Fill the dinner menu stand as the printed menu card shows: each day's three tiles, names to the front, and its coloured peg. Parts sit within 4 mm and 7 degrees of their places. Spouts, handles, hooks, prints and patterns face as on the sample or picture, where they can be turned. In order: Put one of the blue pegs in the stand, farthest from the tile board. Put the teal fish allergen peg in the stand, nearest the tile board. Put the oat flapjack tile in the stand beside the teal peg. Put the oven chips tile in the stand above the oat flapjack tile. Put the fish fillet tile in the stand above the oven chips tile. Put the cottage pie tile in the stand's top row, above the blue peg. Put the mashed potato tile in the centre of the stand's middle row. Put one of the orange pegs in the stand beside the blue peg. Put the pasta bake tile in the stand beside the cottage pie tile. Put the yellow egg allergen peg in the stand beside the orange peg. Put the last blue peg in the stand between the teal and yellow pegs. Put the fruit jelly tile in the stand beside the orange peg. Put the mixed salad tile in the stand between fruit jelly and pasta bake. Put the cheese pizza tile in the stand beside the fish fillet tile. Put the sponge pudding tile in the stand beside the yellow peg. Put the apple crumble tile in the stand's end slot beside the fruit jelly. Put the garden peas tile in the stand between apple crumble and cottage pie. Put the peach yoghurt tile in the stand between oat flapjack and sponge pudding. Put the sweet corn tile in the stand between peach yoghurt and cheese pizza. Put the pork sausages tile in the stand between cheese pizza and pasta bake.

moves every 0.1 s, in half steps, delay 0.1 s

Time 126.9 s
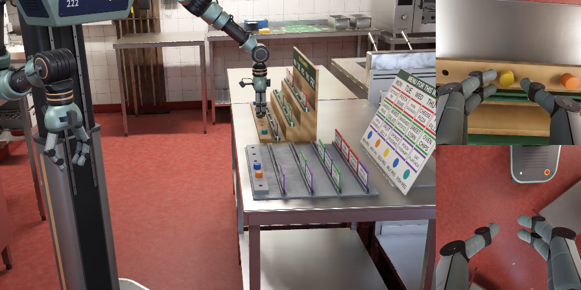C521 R406610515500600500563500578026t500478646i512521647m488521647e345570563 L536639713500600500499500600036t500527645i512474647m488475646e478527704

L498472455
L498470428
L497470408
L496470397499500499500
L497472393
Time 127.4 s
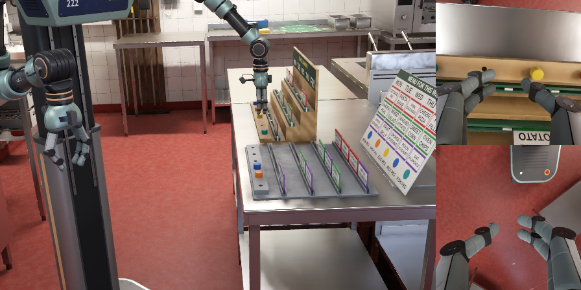C521 R406610515500600500563500578026t500478646i512521647m488521647e345570563 L536633697500600500499500600036t500527645i512474647m488474646e482517706

L496476394
L496478391
L495482393
L495488393
L496494391
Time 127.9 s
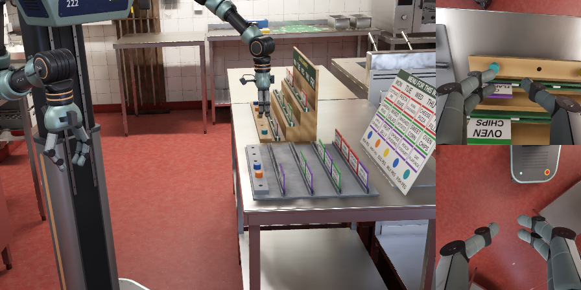C521 R406610515500600500563500578026t500478646i512521647m488521647e345570563 L536628668501600500499500600036t500527645i512474647m488474646e483519704

L497500390
L499504391
L503506389
L504504388
L503504389
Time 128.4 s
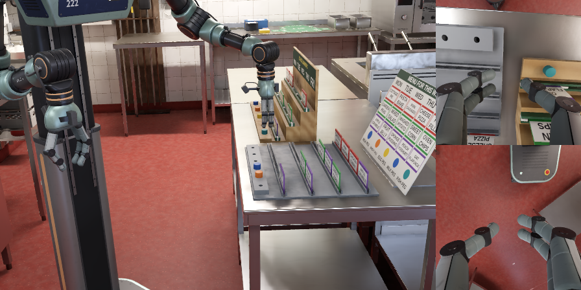C521 R406610515500600500563500578026t500478646i512521647m488521647e345570563 L537629635501600499499501600036t500527645i512474647m488474646e475553683

L497504393
L492504393
L488504394
L482504392
L476506395
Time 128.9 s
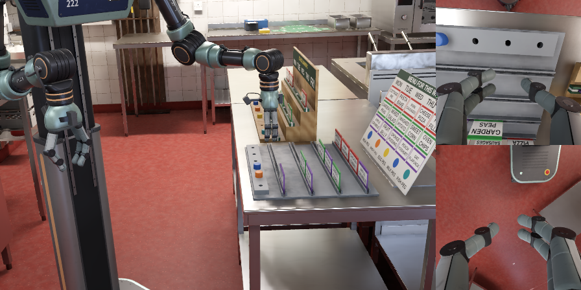C521 R406610515500600500563500578026t500478646i512521647m488521647e345570563 L535630609501600500499500600036t500527645i512474647m488474646e472566660

L469508400
L466512407500500500500
L461516421
L462516444
L469514469
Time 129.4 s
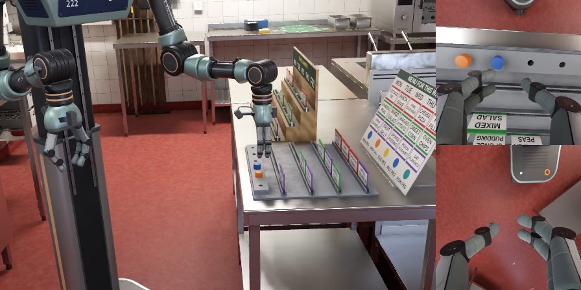C521 R406610515500600500563500578026t500478646i512521647m488521647e345570563 L526634583500600500499500600036t500527645i512474647m488474646e464571633

L478512488
L489506501
L496502502499502501500
hold
L500498500500500500500
